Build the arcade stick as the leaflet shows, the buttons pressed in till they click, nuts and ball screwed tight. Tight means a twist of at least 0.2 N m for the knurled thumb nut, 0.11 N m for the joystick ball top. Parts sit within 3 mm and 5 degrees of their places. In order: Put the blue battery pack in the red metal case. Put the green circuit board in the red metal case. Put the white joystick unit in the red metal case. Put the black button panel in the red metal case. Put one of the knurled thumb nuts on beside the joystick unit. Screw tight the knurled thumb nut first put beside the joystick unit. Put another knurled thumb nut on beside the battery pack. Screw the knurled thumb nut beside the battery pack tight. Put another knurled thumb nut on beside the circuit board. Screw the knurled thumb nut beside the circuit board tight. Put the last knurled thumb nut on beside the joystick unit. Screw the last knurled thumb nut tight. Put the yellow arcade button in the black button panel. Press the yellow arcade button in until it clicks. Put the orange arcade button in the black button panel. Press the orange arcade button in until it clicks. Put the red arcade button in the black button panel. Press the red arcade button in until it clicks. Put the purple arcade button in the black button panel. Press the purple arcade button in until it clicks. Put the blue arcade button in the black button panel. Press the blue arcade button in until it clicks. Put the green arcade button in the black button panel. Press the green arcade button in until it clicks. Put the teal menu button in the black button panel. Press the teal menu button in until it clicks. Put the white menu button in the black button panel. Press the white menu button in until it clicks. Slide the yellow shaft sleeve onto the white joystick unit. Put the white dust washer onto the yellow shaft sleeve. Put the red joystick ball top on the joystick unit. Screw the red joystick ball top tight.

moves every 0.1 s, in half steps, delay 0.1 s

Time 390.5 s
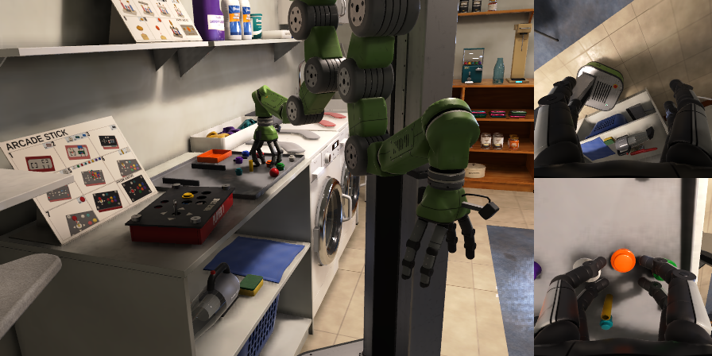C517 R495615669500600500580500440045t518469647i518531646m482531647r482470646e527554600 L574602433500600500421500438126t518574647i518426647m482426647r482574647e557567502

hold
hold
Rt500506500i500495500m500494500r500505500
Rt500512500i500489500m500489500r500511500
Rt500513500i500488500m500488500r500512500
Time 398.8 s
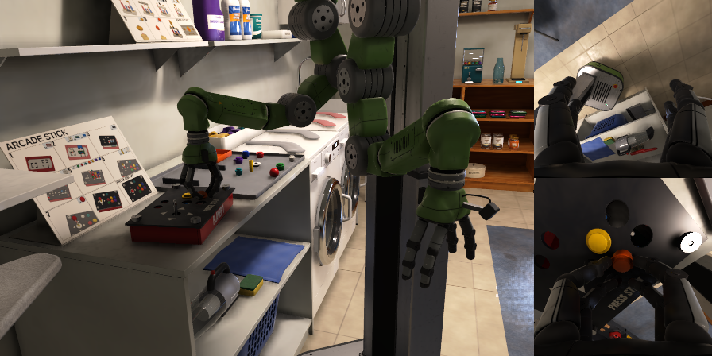C517 R449603550499600500588500547027t518478646i518521646m482513644r482486644e519551580 L574602433500600500421500438126t518574647i518426647m482426647r482574647e557568502

R503514501t500509498i500488497m500495499r500505499
Rt500510497i500486496m500496498r500504498
R503504501t500511497i500485496m500496498r500504498
R503496501t500512496i500484495m500496498r500504498
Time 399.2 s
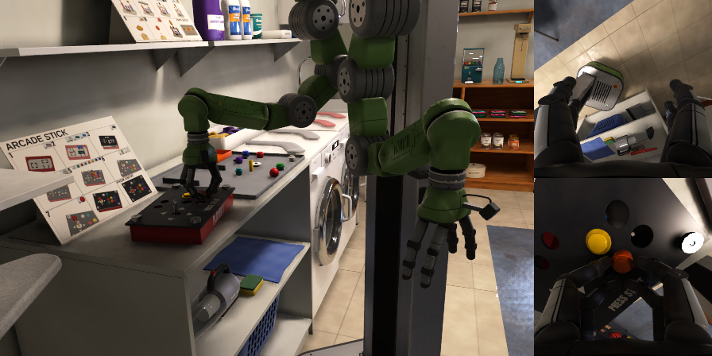C517 R449603550499600500588501547027t518478646i518520646m482508642r482492642e519551580 L575602433500600500421500438126t518574647i518426647m482426647r482574647e557568502

R503496501t500513496i500483495m500496499r500504499
Rt500514496m500496499r500504499
hold
Rt500513496i500481493m500494498r500506498
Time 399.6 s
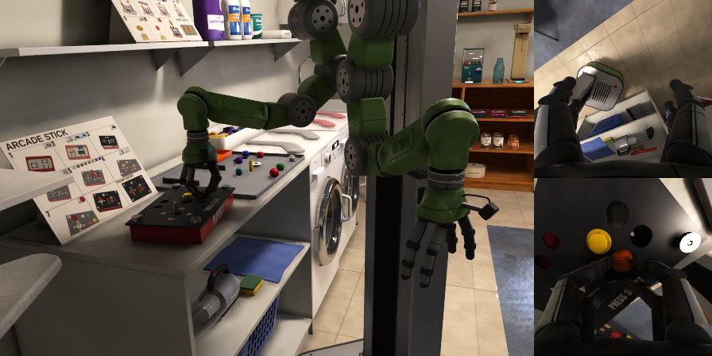C517 R449602550500600500588500547023t518480646i518519646m482506642r482493642e519551580 L574602433500600500421500438126t518574647i518426647m482426647r482574647e557568502

Rt500514495i500479492m500493497r500507497
R501500502t500516494i500477491m500491496r500509496
R501500504
R500500506t500514495i500480493m500494497r500506497
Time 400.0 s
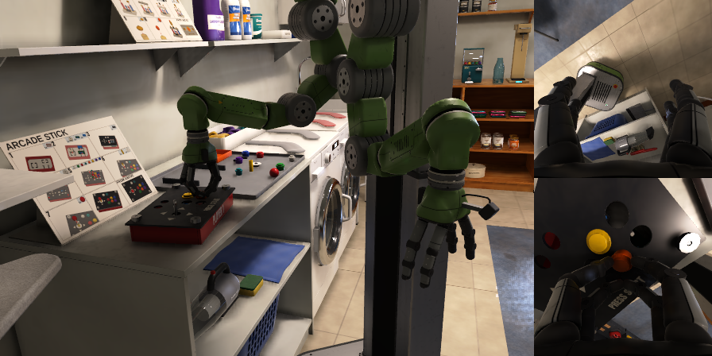C517 R449602550500600500588500547022t518480646i518518646m482506642r482494642e519551581 L574602433500600500421500438126t518574647i518426647m482426647r482574647e557568502

R500500506t500512496i500484495m500497499r500503499
Ri500485495
Rt501511496i500486495m500498499r500502499
Rt501510497i500487496m500499500r500501500
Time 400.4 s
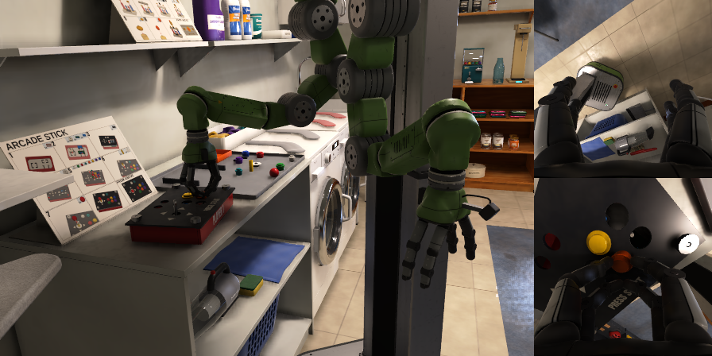C517 R449602550500600500588500547022t518480646i518518646m482506643r482493642e519551581 L574602433500600500421500438126t518574647i518426647m482426647r482574647e557568502

Ri500489496m500500501r500500501
Rt500509497i500489497
Rt500506498i500493498m500504501r500496501
Rt500505499i500495499m500506502r500494502
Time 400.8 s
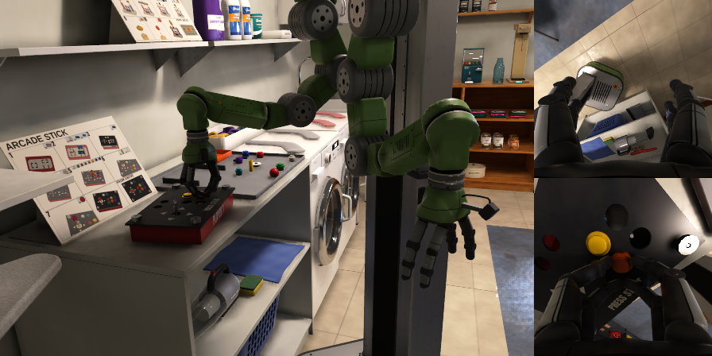C517 R449602551500600500588500547023t519480647i518519647m482508644r482492644e519551581 L574602433500600500421500438126t518574647i518426647m482426647r482574647e557568502

hold
R501500502m500503501
R501500504
R502502506
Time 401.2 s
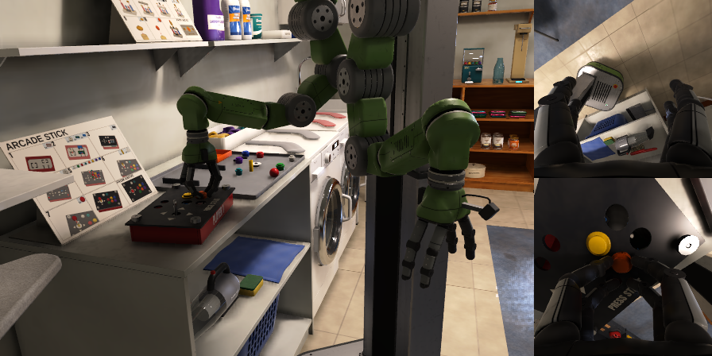C517 R449602551500600500588500547024t519480647i518519647m482513645r482487645e519551581 L574602433500600500421500438126t518574647i518426647m482426647r482574647e557568502

hold
R503504503t500501500i500501500m500505501r500496501
Ri500502500
R503504501t500501500i500502501
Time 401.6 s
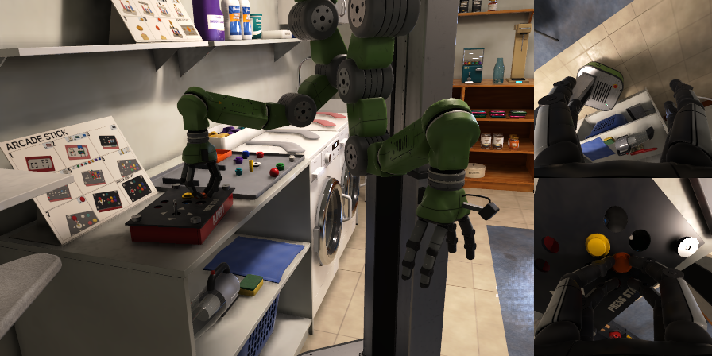C517 R449603551500600500588500547020t519482647i518517646m482516646r482484646e519551581 L574602433500600500421500438126t518574647i518426647m482426647r482574647e557568502

R503504501
hold
R503498501
Rt499501500
hold
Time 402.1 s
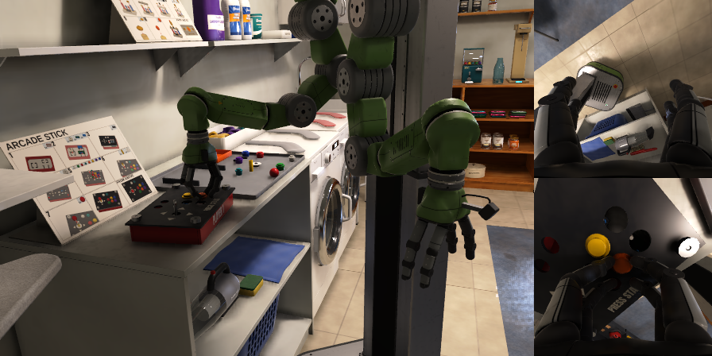C517 R449603551500600500588500547020t519482647i518518647m482517646r482483646e519551581 L574602433500600500421500438126t518574647i518426647m482426647r482574647e557568502

hold
Rt500502500
Rt500497500i500504499m500504500r500495500
Rt500492500i500507500m500508501r500491501
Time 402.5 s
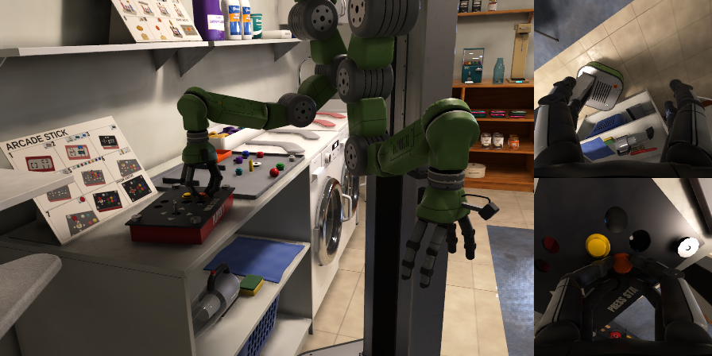C517 R449603551500600500588500547021t518482647i518518647m482517646r482483646e519551581 L574602433500600500421500438126t518574647i518426647m482426647r482574647e557568502

Rt500491500i500507500m500507500
R501498502r500496500
Rt500499500m500502500
hold
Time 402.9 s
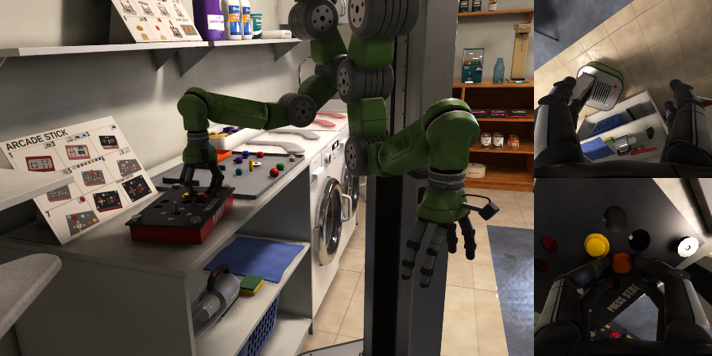C517 R449603551500600500588500547036t518474647i518525647m482525646r482475647e519551581 L574602433500600500421500438126t518574647i518426647m482426647r482574647e557568502

R499498498t501500500
R502494493
R505492490
R504494492
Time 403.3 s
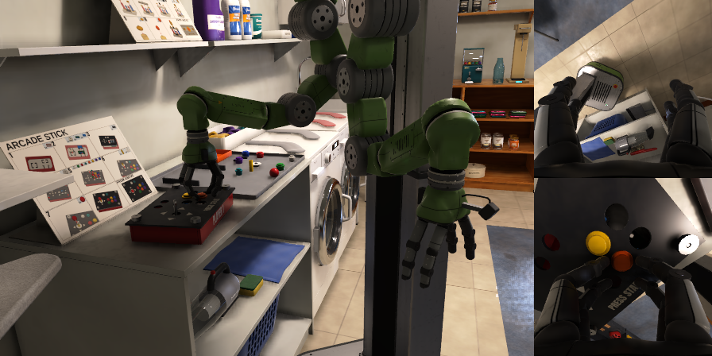C517 R449602550500600500588500547036t519474647i518526647m482525647r482475647e519551581 L574602433500600500421500438126t518574647i518426647m482426647r482574647e557568502

Rt500501500
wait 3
R501500502t500504500i500496500m500496500r500504500
R503502501t500505500i500495500m500495500r500505500
R503502501t500505500i500495500m500495500r500505500
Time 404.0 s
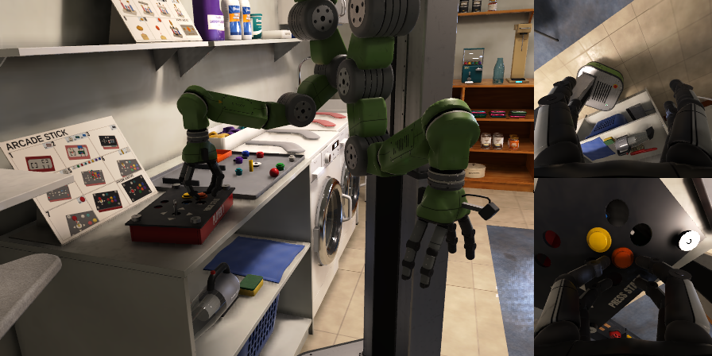C517 R449602549500600500588500547031t519477647i518524647m482523647r482477647e519551580 L574602433500600500421500438126t518574647i518426647m482426647r482574647e557568502

R501502502t500504500i500495500m500495500r500505500
R501506502t500507498i500490497m500490497r500510497
R503508501t500502500i500498500m500498500r500502500
R502510499t500504499i500494499m500495499r500504499
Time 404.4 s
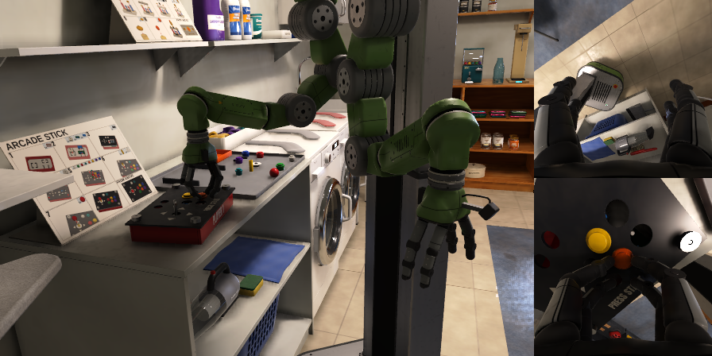C517 R449603549500600500588500547020t519482646i518518646m482515645r482485645e519551580 L574602433500600500421500438126t518574647i518426647m482426647r482574647e557568502

R503514501t500506498i500490497m500494498r500505498
R503514501i500490497r500506498
Ri500491498m500497499r500503499
R503502501t499505499i500493498m500501500r500500501
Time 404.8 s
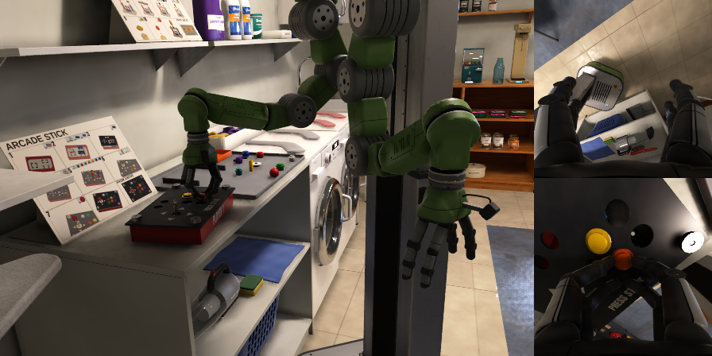C517 R449603549499600501588500547020t519483646i518518646m482510644r482490644e519551580 L575602433500600500421500438126t518574647i518426647m482426647r482574647e557568502

R503494501t499504499m500502501r500498501
Ri500495499m500503501r500498501
R502496499t500503499i500496499m500503501r500497501
Ri500498500m500503501r500497501
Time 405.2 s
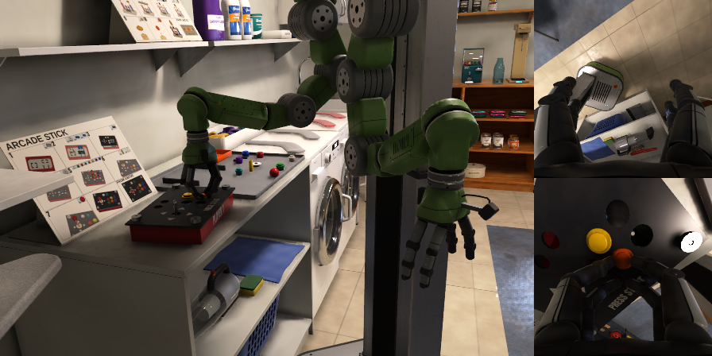C517 R449603549500600500588500547018t518483646i518517646m482512645r482488645e519551580 L574602433500600500421500438126t518574647i518426647m482426647r482574647e557568502

Rt500501500i500499500m500503501r500497501
R503496503
R504482518500502500500t500501500i500500499m500499500r500501500
R506470536500506500500t500500499i500501500
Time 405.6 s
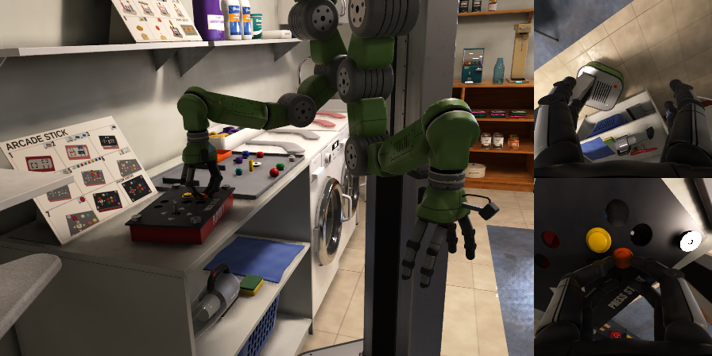C517 R450602550500600500588500547017t518483646i518516646m482515646r482485646e520550581 L574602433500600500421500438126t518574647i518426647m482426647r482574647e557568502

R508478573500514500500t500496500i500504500m500503500r500496500
R508494609500520500500t500490501i500510501m500511501r500489501
R497502626500524500500t500487501i500513501m500516501r500485501
R486504630500524500500r500488500
